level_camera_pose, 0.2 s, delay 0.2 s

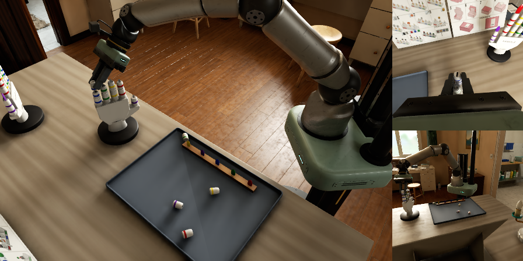R -298 525 720, -54 71 -46, -65 0 76, 18. Base. Camera 743, 0 71 70, 100 -1 0
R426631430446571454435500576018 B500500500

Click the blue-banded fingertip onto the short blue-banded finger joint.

R426633430446571454435500576000
